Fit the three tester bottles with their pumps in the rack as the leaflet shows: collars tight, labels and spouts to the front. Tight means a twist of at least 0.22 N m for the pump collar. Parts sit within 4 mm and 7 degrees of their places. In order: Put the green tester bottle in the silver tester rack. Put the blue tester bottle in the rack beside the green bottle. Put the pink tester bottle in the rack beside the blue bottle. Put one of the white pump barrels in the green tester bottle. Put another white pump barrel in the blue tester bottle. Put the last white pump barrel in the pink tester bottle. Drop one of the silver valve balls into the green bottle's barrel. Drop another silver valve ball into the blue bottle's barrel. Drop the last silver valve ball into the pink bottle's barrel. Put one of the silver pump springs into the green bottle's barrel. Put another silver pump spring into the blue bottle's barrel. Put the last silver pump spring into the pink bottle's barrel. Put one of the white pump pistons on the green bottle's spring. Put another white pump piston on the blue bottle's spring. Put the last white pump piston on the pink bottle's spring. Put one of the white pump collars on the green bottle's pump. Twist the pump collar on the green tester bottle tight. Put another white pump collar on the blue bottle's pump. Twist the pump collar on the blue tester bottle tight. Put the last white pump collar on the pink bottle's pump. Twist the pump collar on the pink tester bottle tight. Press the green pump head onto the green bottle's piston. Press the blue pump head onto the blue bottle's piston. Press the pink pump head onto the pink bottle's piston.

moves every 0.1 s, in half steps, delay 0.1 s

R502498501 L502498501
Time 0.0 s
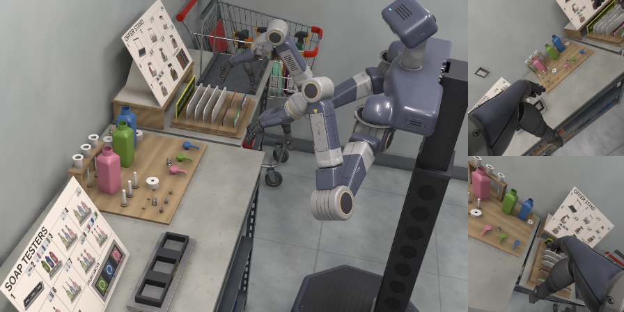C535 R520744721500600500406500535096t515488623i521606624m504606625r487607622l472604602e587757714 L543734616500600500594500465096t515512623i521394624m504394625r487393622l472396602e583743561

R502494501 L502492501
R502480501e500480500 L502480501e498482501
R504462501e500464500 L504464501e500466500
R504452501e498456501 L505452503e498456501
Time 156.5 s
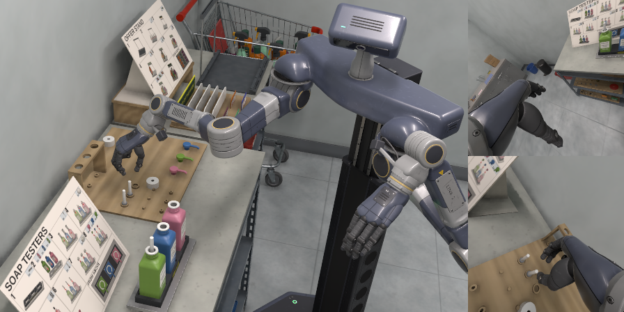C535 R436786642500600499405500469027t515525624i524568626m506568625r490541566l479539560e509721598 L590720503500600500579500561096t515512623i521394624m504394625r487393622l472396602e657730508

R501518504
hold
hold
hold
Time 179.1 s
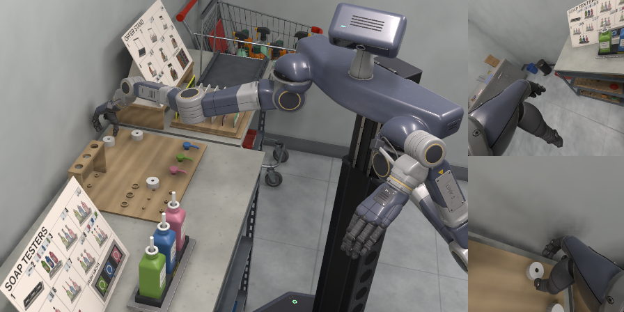C535 R404798717500600500411500546054t515512624i524581626m507581626r490540566l479539560e485732656 L589720503500600500579500561096t515512623i521394624m504394625r487393622l472396602e657730508

R508544500
R506546500i500494500m500494500
R504534501501500502500t500504500i500494500m500494500
R504520501t499504500i500494500m500494500
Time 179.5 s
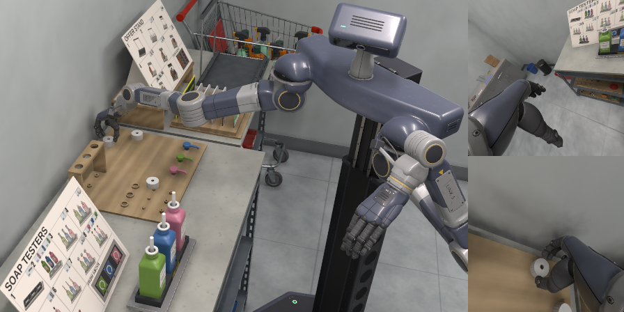C535 R405805716500600500411500546043t516518624i524576626m507575626r490540566l479539560e486736658 L590720503500600500579500561096t515512623i521394624m504394625r487393622l472396602e657730508

Rt499504500i500494500m500494500
Rt500501500i499498500m500499500
Rt501508499i499496499m499497499r500500499l500500499
Rt502515497i499494498m499494497r500500497l501500497
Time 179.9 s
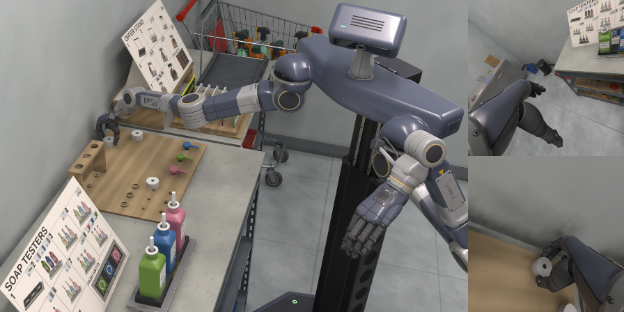C535 R405808717500600500411500546037t515519625i524571626m507571626r490540566l479539560e486737658 L590720503500600500579500561096t515512623i521394624m504394625r487393622l472396602e657730508

Rt502519496i499492498m500492497
Ri499492498r500500497l501501497
Rt501518496i499490498m500491497r500500497l501501497
hold
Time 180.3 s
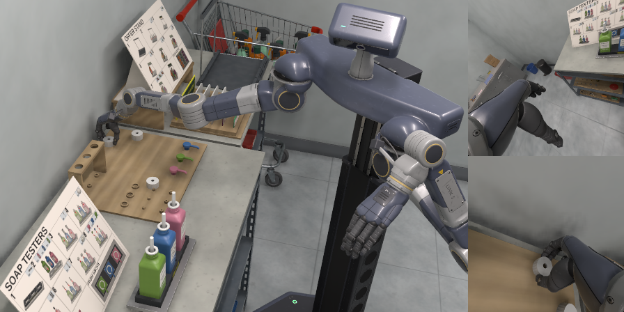C535 R405808717500600500411500546035t515521624i524571625m506570625r490540563l479539557e486737658 L589720503500600500579500561096t515512623i521394624m504394625r487393622l472396602e657730508

Rr500500497l500500498
R502494499
R505474494500498500500r500501497l500500498e495484483
R510452485500494500500e490468465
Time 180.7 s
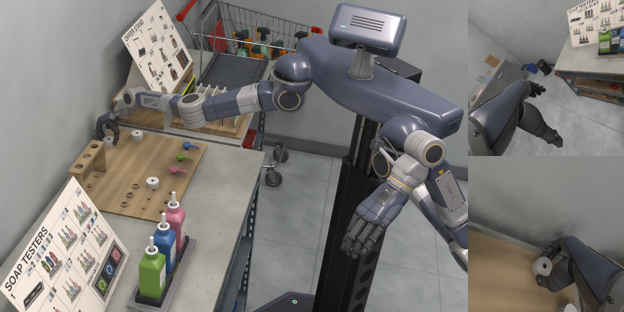C535 R405808717500600500411500546035t515521624i524570625m506570625r491540560l479540554e486737658 L589720503500600500579500561096t515512623i521394624m504394625r487393622l472396602e657730508

R524444462502486499500e493462435
R541444434500478500500r499501498l500501499e499462413
R550448414500472500500e507462404
R556452406499466498500
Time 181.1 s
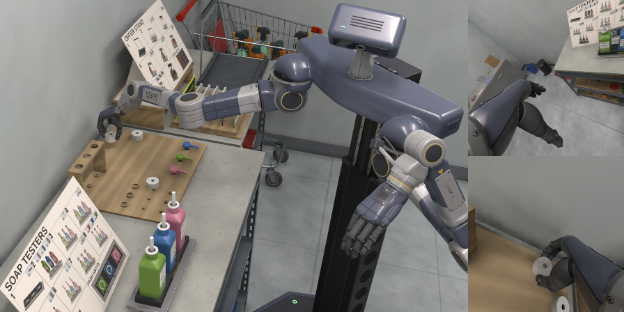C535 R410797708499600500407499537035t515521624i524570625m506570625r490541557l479540552e485729644 L589720504500600500579500561096t515512623i521394624m504394625r487393622l472396602e657730507

R559456403499460498500r500501499l500501499
R557460404499456498500e524472426
R557464404499452498500e525472436
R559466403499450498500e530480439
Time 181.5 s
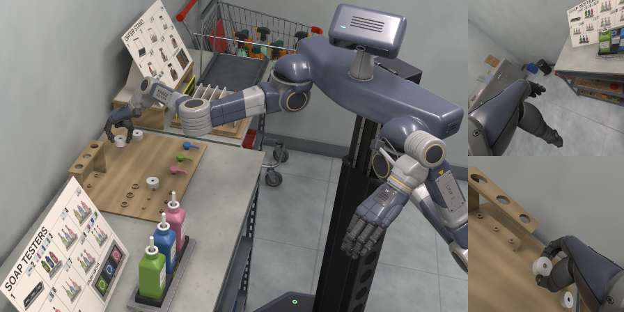C535 R422787687499600501400499508035t515521624i524570625m506570625r490542556l478541551e490722625 L590720503500600500579500561096t515512623i521394624m504394625r487393622l472396602e657730507

R558466401499448498500e532484445
R557468402498448499500e533484449
R557472402498448499500e535484450
R558474401499448498500e538482451
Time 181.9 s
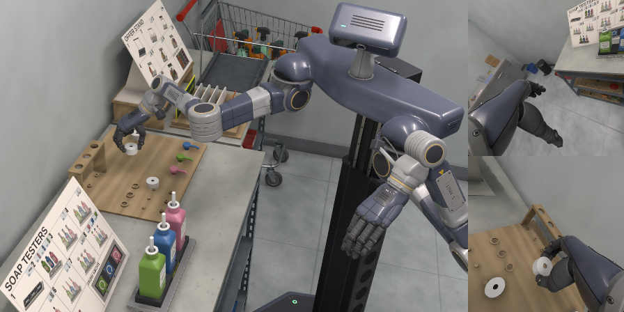C535 R435780665499600501405499470035t515521624i524570625m506570625r490543556l478542551e497718611 L590720503500600500579500561096t515512623i521394624m504394625r487393622l472396602e657730508

R558474401499450498500e542484452
R558476399499452498500e550488450
R558478399499454498500e554490451
R558482401499456498500e562490450
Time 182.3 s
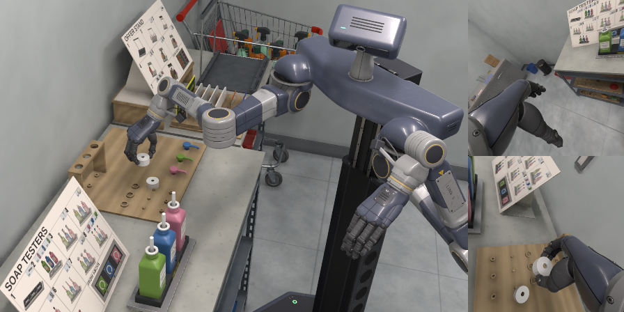C535 R448775642499600501422500437035t515521624i524570625m506570625r490543556l478542551e507715599 L590720503500600500579500561096t515512623i521394624m504394625r487393622l472396602e657730507

R556488406499462498500e562492457
R552494414498470499500e563496460
R543500427498478499500e555500469
R533506442499484498500e546502478
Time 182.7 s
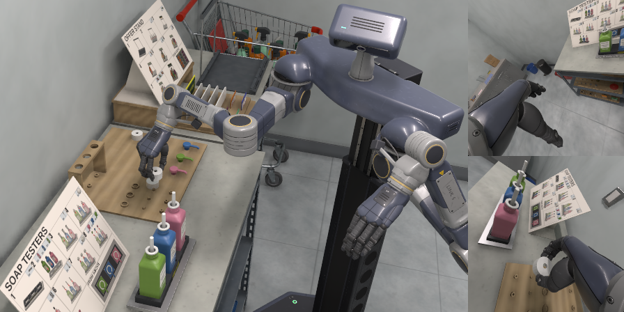C535 R460772621499600501444500417035t515521624i524570625m506570625r490543556l478542551e522713589 L590720503500600500579500561096t515512623i521394624m504394625r487393622l472396602e657730507

R523516464500490500500e531504487
R514520483500494500500
R505510494
hold
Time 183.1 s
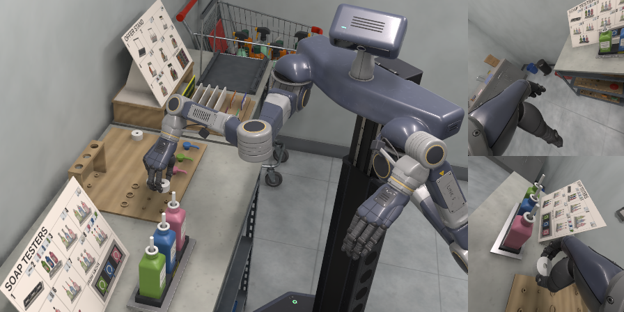C535 R466775611500600501451500413035t515521624i524570625m506570625r490543556l478542551e529714586 L590721503500600500579500561096t515512623i521394624m504394625r487393622l472396602e657730507

R501500502
hold
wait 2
R499500504
hold
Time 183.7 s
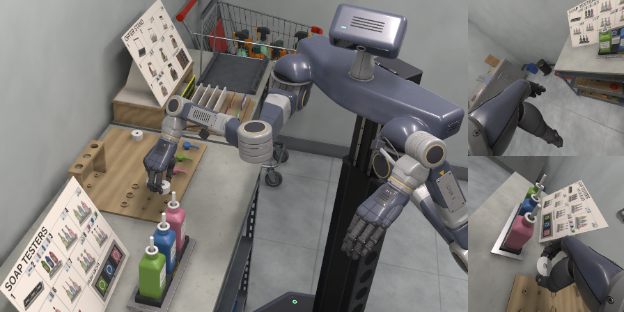C535 R466775611500600501452500412035t515521624i524570625m506570625r490543556l478542551e530714586 L590720503500600500579500561096t515512623i521394624m504394625r487393622l472396602e657730507

R499500504
hold
hold
B501501499
B505506491
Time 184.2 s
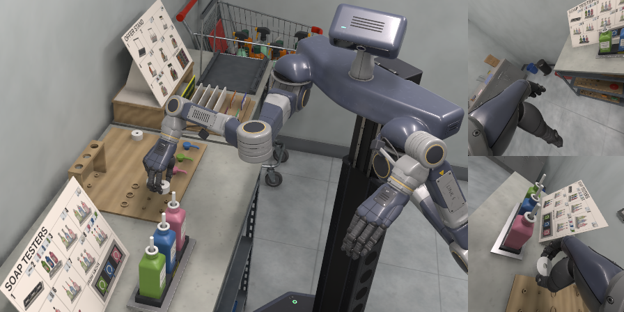C535 R465775611500600501452500413035t515521624i524570625m506570625r490543556l478542551e529714586 L590720503500600500579500561096t515512623i521394624m504394625r487393622l472396602e657730507

B514516476
B525526460
B533534448
B538539440
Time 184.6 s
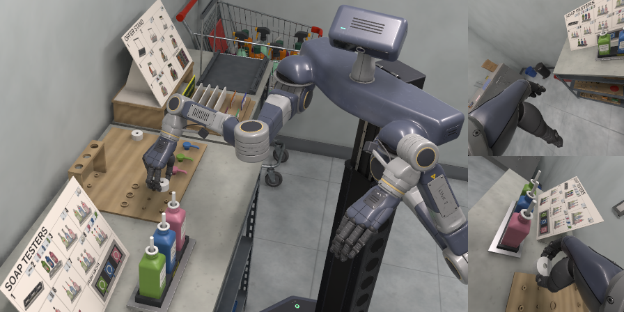C535 R464775614500600500446500416035t515521624i524570625m506570625r490543556l478542551e526715582 L581720498500600500583500555096t515512623i521394624m504394625r487393622l472396602e647730495

B540540436
B538539438
B533534446
Rt500518496m500492498 B526527457
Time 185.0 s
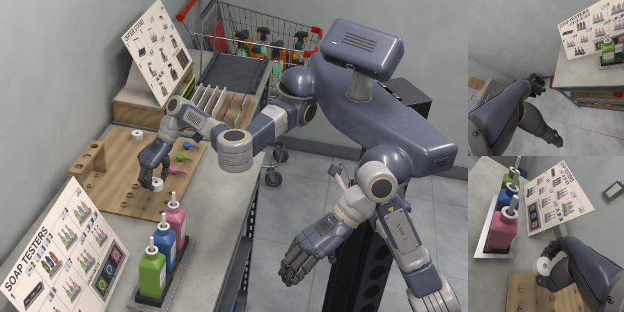C535 R460776614500600501431501428035t515521624i524570625m506570625r490543556l478542551e515715574 L552721478500600501592499538096t515512623i521394624m504394625r487393622l472396602e618730466

B517517472
B507507488
hold
hold
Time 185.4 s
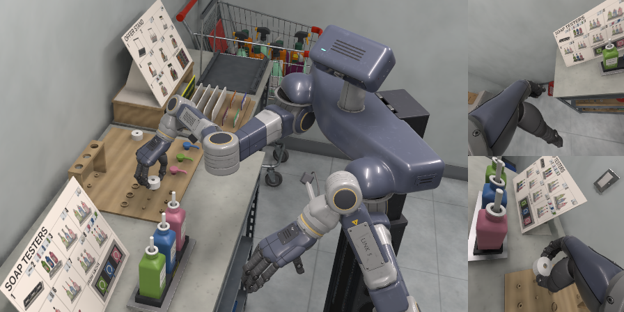C535 R458776617500600501424501435035t514521624i524570625m506570625r490543556l478542551e509714571 L537721472501600501596499530096t515512623i521394624m504394625r487393622l472396602e602730454

hold
hold
hold
hold
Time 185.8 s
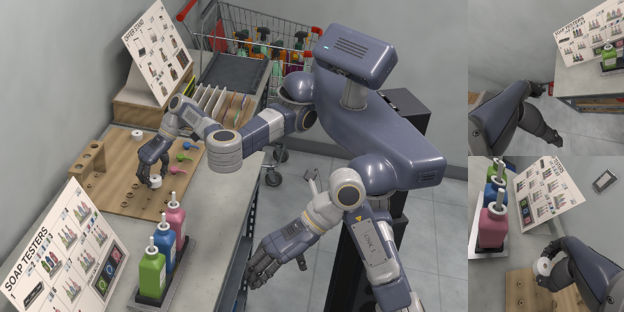C535 R459775618500600500424500435035t514521624i524570625m506570625r490543556l478542551e510714571 L538720473500600500595500530096t515512623i521394624m504394625r487393622l472396602e602730454

hold
hold
Rt502518496i498490498
R502496499500498500500
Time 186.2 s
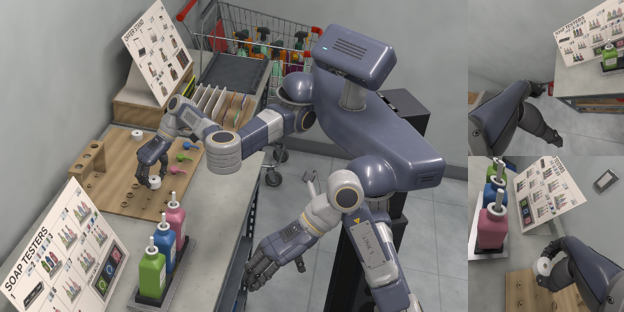C535 R458775617500600501424500435035t514521624i524570625m506570625r490543556l478542551e510714571 L538720473500600500595500530096t515512623i521394624m504394625r487393622l472396602e602730454

R502478485500492500500
R501456468500484500500
R503442441500470500500
R506440413500456500500e534466475
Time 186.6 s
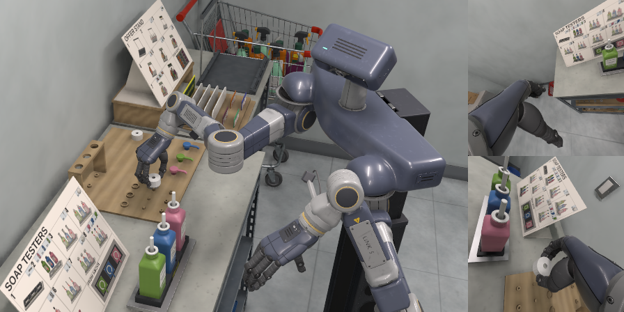C535 R458771613500600501429501430035t515521624i524570626m506570625r490543556l478542551e511713570 L538720473500600500595500530096t515512623i521394624m504394625r487393622l472396602e602730454

R505444398500444500500e533470478
R506448392498436501500e529458485
R506456392498430499500e522440496
R506458392498426499500e514440504
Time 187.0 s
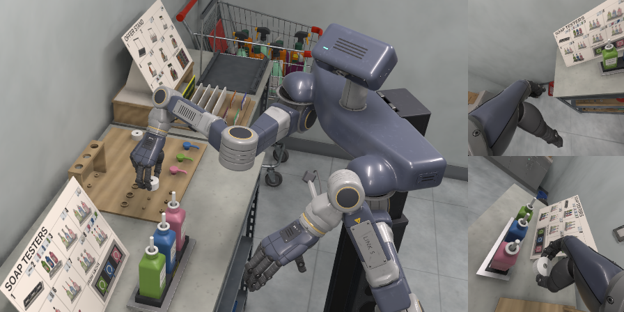C535 R459758591499600501463501407035t515521624i524570626m506570625r490543556l478542551e519705565 L538720473500600500595500530096t515512623i521394624m504394625r487393622l472396602e602730454

R505460388498426501500e509464503
R506464388498428501500e501484504
R508470385500430500500e493498504
R506474386500434500500e482504509
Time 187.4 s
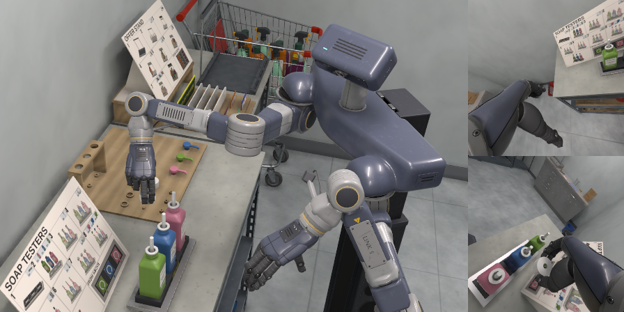C535 R460750566500600500519500402035t515521624i524570626m506570625r490543556l478542551e522696565 L538720473500600500595500530096t515512623i521394624m504394625r487393622l472396602e602730454

R505482390498442499500e473508516
R506490400498454499500e466512520
R503504420498468501500
R503516441496478501500
